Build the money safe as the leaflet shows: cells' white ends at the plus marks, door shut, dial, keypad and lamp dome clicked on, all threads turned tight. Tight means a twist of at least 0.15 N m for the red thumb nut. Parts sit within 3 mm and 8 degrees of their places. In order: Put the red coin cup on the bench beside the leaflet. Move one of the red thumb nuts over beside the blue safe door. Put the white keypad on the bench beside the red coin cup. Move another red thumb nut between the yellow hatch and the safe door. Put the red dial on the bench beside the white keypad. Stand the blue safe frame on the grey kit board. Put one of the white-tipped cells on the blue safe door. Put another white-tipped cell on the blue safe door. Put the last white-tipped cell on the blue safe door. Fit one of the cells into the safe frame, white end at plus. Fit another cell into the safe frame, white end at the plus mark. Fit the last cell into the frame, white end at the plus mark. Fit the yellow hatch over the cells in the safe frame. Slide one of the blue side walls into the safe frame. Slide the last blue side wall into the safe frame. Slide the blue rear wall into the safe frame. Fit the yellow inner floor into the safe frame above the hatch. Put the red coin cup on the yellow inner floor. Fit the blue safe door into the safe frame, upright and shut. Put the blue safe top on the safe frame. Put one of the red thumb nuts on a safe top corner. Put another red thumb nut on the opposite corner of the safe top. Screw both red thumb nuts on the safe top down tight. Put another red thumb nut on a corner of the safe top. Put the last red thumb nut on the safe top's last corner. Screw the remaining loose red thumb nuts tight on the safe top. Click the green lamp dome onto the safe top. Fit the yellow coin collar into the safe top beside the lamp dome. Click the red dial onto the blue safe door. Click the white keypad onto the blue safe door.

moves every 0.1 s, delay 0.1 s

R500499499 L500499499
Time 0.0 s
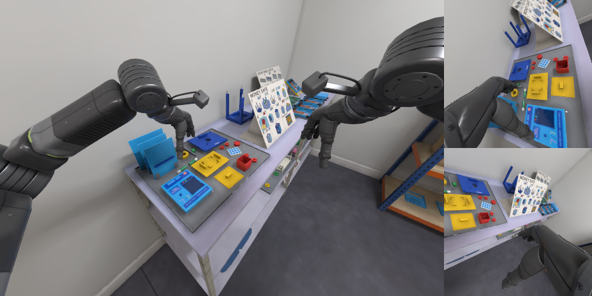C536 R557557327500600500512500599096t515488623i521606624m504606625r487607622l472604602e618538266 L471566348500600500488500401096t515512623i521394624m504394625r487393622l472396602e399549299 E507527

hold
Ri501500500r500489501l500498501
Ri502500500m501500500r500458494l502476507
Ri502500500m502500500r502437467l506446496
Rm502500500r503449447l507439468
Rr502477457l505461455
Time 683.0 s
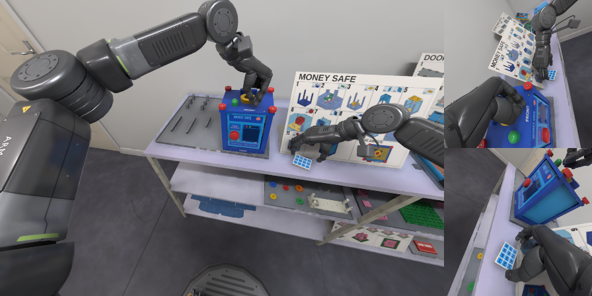C546 R573606338504600507416500554070t515504624i524589626m506589625r490541566l479539560e625558254 L524560356501600500406501467000t515455619i524453624m505454623r490458559l478460554e432529314 E512538

R499521499 Lt501493496i500506498m499504498l500499498
R499511500e499502501 Lt499501499i500502499m498500500r500499498l500499498
Lt498509502i500497501m498496502r500499498l500499498
Lr500499499l500500499
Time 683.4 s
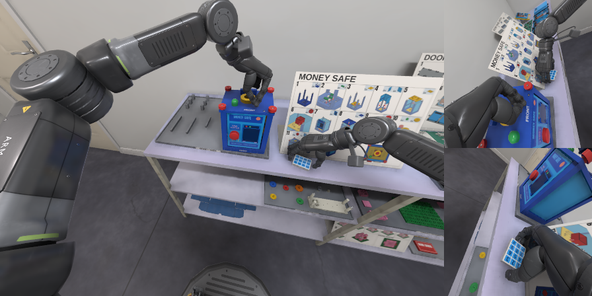C546 R573614338504600506416500554070t515504624i524589626m506589625r490541566l479539560e625562254 L524561356501600500406501467000t516456619i525452625m505453623r490457556l478458551e432529314 E512538

R499499499t500503500i500499500m500497500 L499499499r500501502l501501502
Rt500505500i500497500m500495500 Lt500495499i499503499m500503499r500501504l501501503
Rm500495500 Lt503478491i496511495m499511494l501501503
Rt500505500m500495500 Lt505466482i494518491m498517489r500500501l500500501
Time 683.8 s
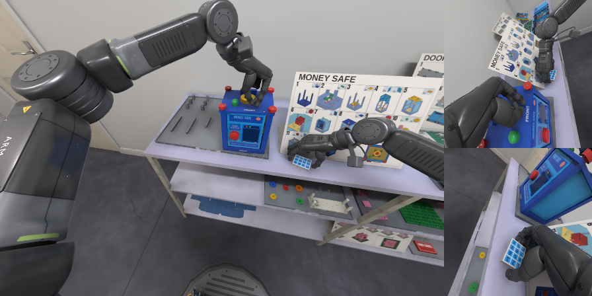C546 R573614338504600507416500554066t515506624i524588626m506587625r490541566l479539560e625561254 L524561356501600500406501467000t514462621i525450626m505450625r490458557l478459552e432529314 E512538

Rt500504500i500497500m500495500 Lt504475487i495514493m500512492r500499498l500499498
Rt500504500m500495500 Lt502487493i497510495m501506496
Rt500499500i500497500m500500499 Lt500495497i500507497m499502498r500499498
Ri500496500m500501500 Lt498503500i500503499m498498501r499499498l500499498
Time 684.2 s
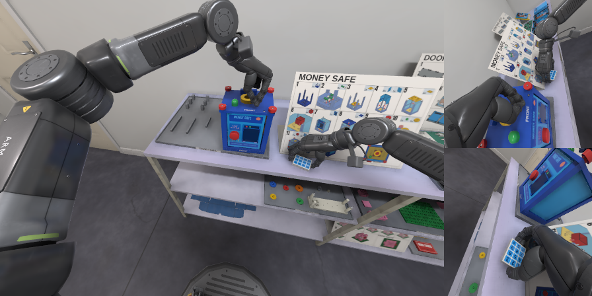C546 R573614338504600507416500554060t515510624i524586626m506582626r490541566l479539560e625561254 L524561356501600500406501467000t517453619i524450625m507455622r490457557l478458551e432529314 E512538

Lt496511503i499497502m498494504r499499498
Ri500496500 Lt497511503r500500499l501500500
Ri500496500 Lm500495503r500501502l501501502
Ri500495500 Lt499504501m500499500r500502504l501502503
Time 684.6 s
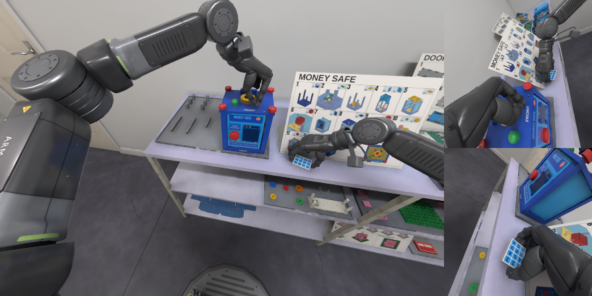C546 R573614338504600507416500554060t515509624i524583626m506583626r490541566l479539560e625561254 L524561356501600500406501467000t515460620i525449626m505451625r490456555l478457550e432529314 E512538

Lt502485495i498507497m499508495r500502504l501502504
Rt500501500i499500500m500499500 Lt504471487i495514493m499515490r500501502l500501502
Rt501508500i499498499m500496499r500500499l500501499 Lt505467483i495515492m499516489r500500499l500499500
Rt501515499i499495499m500493498r500500497l500500497 Lt504478489i497509495m500510494r500499497l500499498
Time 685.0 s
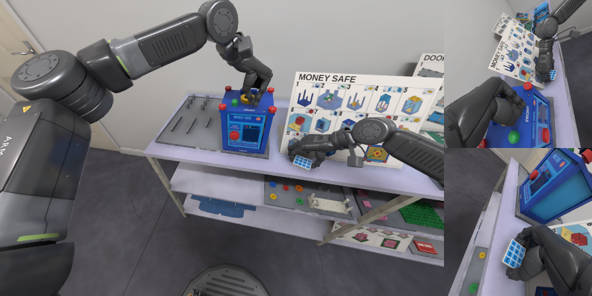C546 R573614338504600507416500554059t515508624i524581626m506583626r490541566l479539560e625561254 L524561356501600500406501467000t514458620i523455624m504454623r490458559l479460554e432529314 E512538

Rt501517498i500492499m500493498l501500497 Lt502487493i500505497m498506496
Rm500493499r500500497l501500497 Lt500496497i500502499m497502499r500499498l500499498
R499498499t500516498i500490499m500491499r500500497l501501497 Lt499505501i500496502m499498501r500499498l500499498
R499495499 Lt499511503i500495502m502495503r500499498
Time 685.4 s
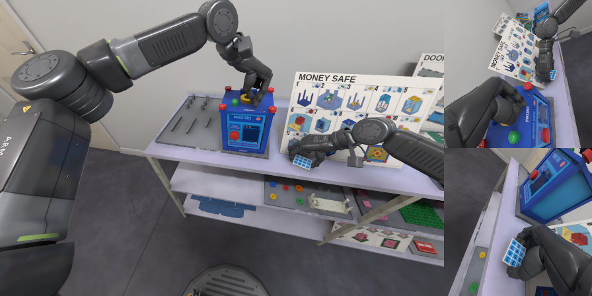C546 R573614338504600507416500554055t515511624i524582625m506581625r490541563l479539557e625561254 L524561356501600500406501467000t515454618i525454624m503454623r490457557l478459552e432529314 E512538

R499490498r500500497l500500498 Lt499509503r500500501l501500501
R498479497l500500498 Li499499500m501498501r500501503l501501502
R498470495t501517499r500501497l500500498 Lt502486495i498506497m500507495r500501504l501502503
R498466495 Lt504471486i496513493m499515490r500501502
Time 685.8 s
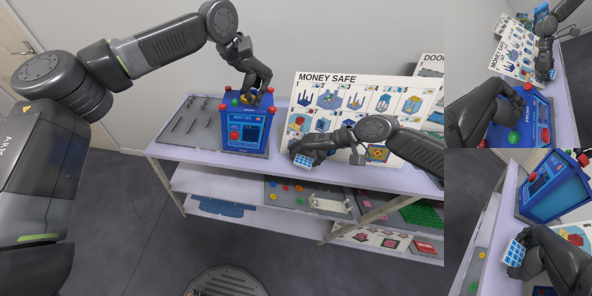C546 R573611338504600507416500554055t514511624i524581625m507581625r490541559l479540554e625560254 L524561356501600500406501467000t514464621i524452625m505450626r490457557l478458551e432528314 E512538

R498470496 Lt505467482i496514492m499516489r500500499l501500500
R498480497t502517498i499492499r499501498l500501499 Lt504477489i498510495m499511494r500499497l500499498
R499489498 Lt504485493i504506497m498507497
R499495499 Lt502495497i504503499m498503499r500499498l500499498
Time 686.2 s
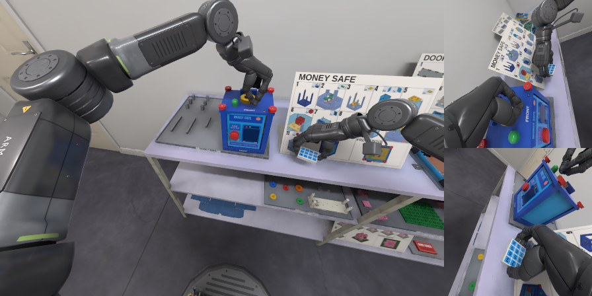C546 R572600336504600507416500554055t515511625i524581625m507581625r490542557l479540552e626556253 L524560356501600500406501467000t513457620i520453624m507452624r490457557l479459552e432529314 E512538

Lt501504500i503498501m499499500r499499498l500499498
Rt501517498r500501499l500501499 Lt500509502i501495502m501496502
Lr500500501l500500501
Lt500496500i499502499m500502499r500501503l501501503
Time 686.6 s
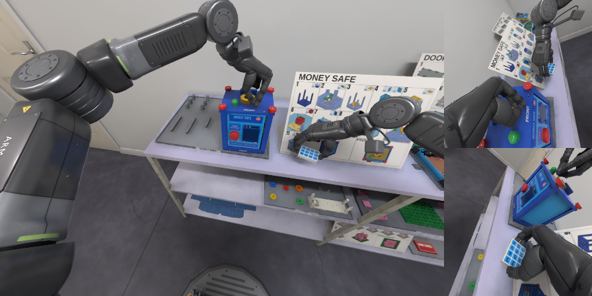C546 R572599336504600507416500554055t515511624i524581625m507581625r490542556l478541551e626556253 L524561356501600500406501467000t514460620i524451625m504451625r490457555l478458550e432529314 E512538

R490498498503494493500 Lt503478492i497511495m500511494r500502504l501501504
R476497497508484481500e490487518 Lt506466482i494518490m499517488r500501501l501501502
R464495495511476473500 Lt504475486i496513493m500513491r500499498l500499498
R461495495513473470500 Lt502487493i497508496m501506496r500499497l500499498
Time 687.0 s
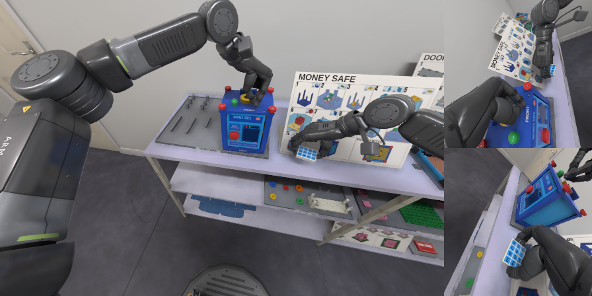C546 R567599336518597514410510542055t515511624i524581625m507581625r490543556l478542551e622552258 L524560356501600500406501467000t515452618i524453624m505455622r490458558l479459553e432528314 E512538

R461496494513472469500 Lt500496498i500506498m499502499l500499498
R463497494513472469500 Lt498503501i502504500m498498502r500499498l500499498
R463497494513473469500 Lt496512503i500497501m498494503r500499498
R464498494513473469500e469481530 Lr500499500l500501500
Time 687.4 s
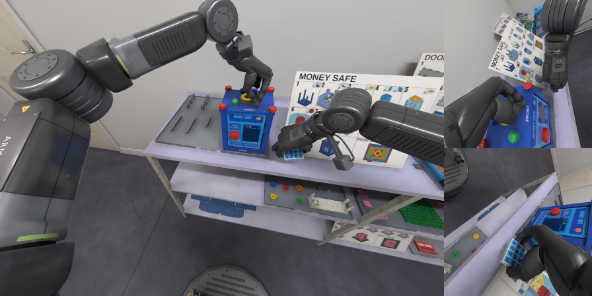C546 R556597335542582538409539516055t515511624i524581625m507581625r490543556l478542551e616548267 L524560356501600500406501467000t516453618i525451625m505455622r490457556l478458550e432528314 E512538

R465498494513472469500 Lm500495503r500501503l501501503
R466498494512472469500 Lr500502504l501502504
R466498494512473470500 Lt502486495i499504498m500507496r500502504
R467498495513473470500 Lt504471486i496511494m499515490r500501501
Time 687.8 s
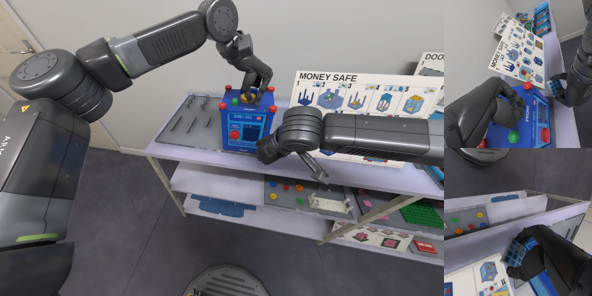C546 R543595334551552568432573495055t515511624i524581625m507581625r490543556l478542551e604540278 L524560356501600500406501467000t513465621i524452625m505449626r490458557l478459552e432528314 E512538

R468499495513473470500 Lt505467482i496513492m499516488r500499499l500499499
R469498495513473470500 Lt504478490i497507496m499510494r500499497l500499498
R472498497512474471500 Lt502487494i499503498m497506496
R475498501511476474500 Lt501496498i501501500m497503499r500499498l500499498
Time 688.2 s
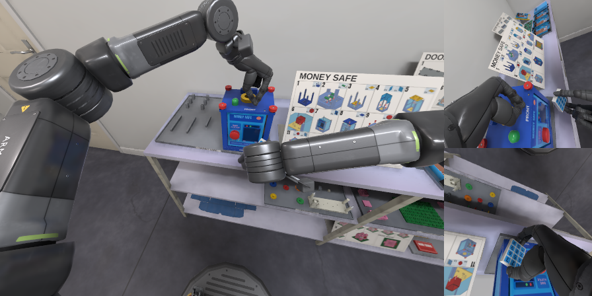C546 R529594334536520591470595491055t515511624i524581625m507581625r490543556l478542551e588535286 L524560356502600500406502467000t514456619i522454624m507452624r490458558l478459552e433528314 E512538

R483499508508481480500e474490506 Lt500505501i500496502m498499501r500499498l500499498
R491498516505488486500 Lt500510503i501495502m502496503
R498498521503494493500 Lr499500501l501501501
R502498520501497497500 Lt500505502i500499501m501499501r500501503l501501503
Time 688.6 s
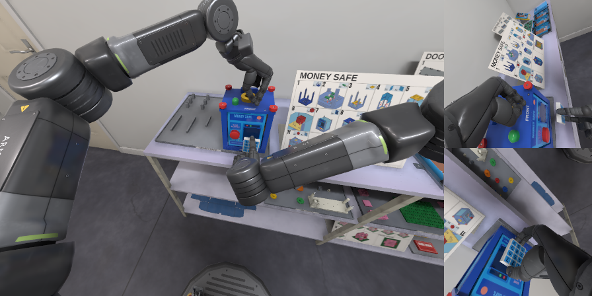C547 R521592337514501599500600499055t515511624i524581625m507581625r490543556l478542551e578531289 L524560356502600500406502467000t514459620i525450626m504451625r490457555l478458550e433528314 E512538

R503499515 Lt502486495i497508497m500508495r500501504l501502504
R503499508 Lt504471487i494515493m499515490r500501502l500501502
R501499503 Lt505467483i494517491m499516489r500500499l500500499
R501499500 Lt504476487i496513493m499512492r500499497
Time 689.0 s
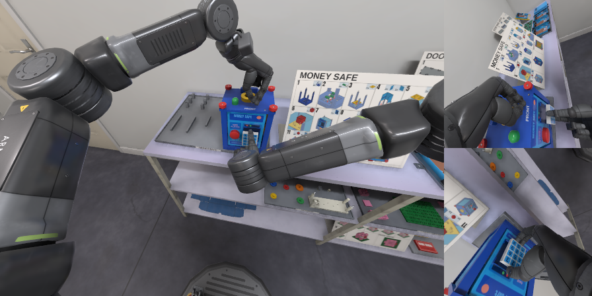C547 R522592344511500599503600500055t515511624i524581625m507581625r490543556l478542551e579531289 L524560355502600500406502467000t515457619i524453625m505453623r490458559l478460554e432528314 E512538

Rt500517498i500492500 Lt502484492i498510495m498508495l500499498
Lt501493496i500506498m498504498r500499498l500499498
Lt499501499i502503499m497500500r499499498l500499498
Lt498509502i500496501m497496502r499499498l500499498
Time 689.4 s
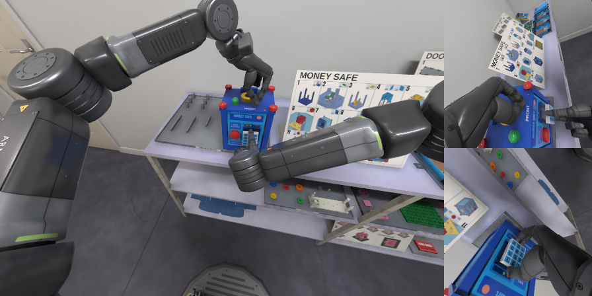C547 R522592344511500599503600500055t515511624i524581625m507581625r490543556l478542551e579531289 L524560356502600500406502467000t517455620i526452625m507453624r490457556l478459551e433528314 E512538

Li500497501r499500500l501500500
Lt499507502r500501503l501501503
Lt500495498i498504499m500503498r500502504l501502504
Lt503478491i496512495m500511494
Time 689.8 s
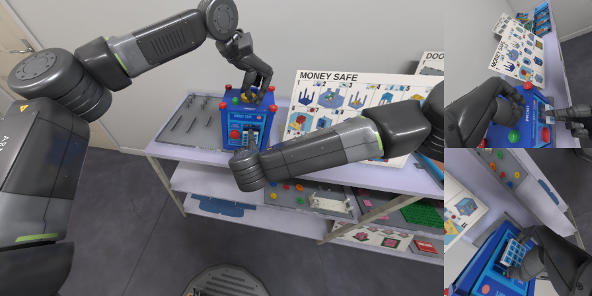C547 R522592344511500599503600500055t514511624i525581626m507581625r490543556l478542551e579531289 L524560356502600500406502467000t514463621i525448626m504449625r489457556l478458551e433528314 E512538

Lt505466482i494518490m499517488r500500501l501500501
R501499499 Lt504475487i496513492m501512492r500499498l500499498
Lt502487494i497509496m501506497
Lt500496498i500507498m499503499r500499498
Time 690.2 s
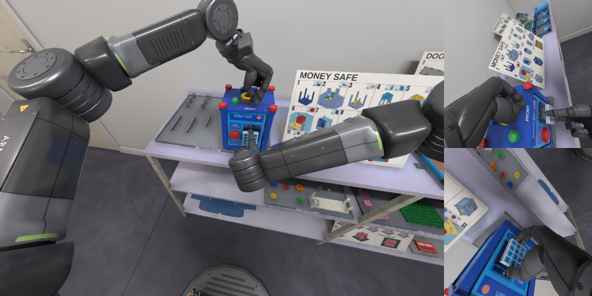C547 R522592344511500599503600500055t514511624i525581626m507581625r490543556l478542551e579531289 L524560356502600500406502467000t515452618i522451625m505455622r490458558l478459553e433528314 E512538

Lt499504500i503505499m498498501r500499498l500499498
Lt497512502i500499500m498494503r500499498
Lt498511503i500498501r500500499l501500500
R501499500 Lr500501502l501501502
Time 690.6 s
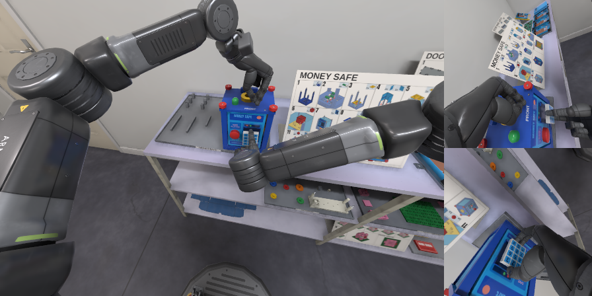C547 R522592344511500599503600500055t514511624i525581626m507581625r490543556l478542551e579531289 L524560356502600500406502467000t516456618i525451625m504455623r490457555l478458550e433528314 E512538

R502498502500501501500 Lt500496499i499503499m500503499r500502504l501501504
R503497505500501502500 Lt503478491i496512494m500512493
R502498505500501502500 Lt505466482i494518490m499517488r500500501l500500501
R501499503 Lt504474487i496513493m498513491r500499498l500499498
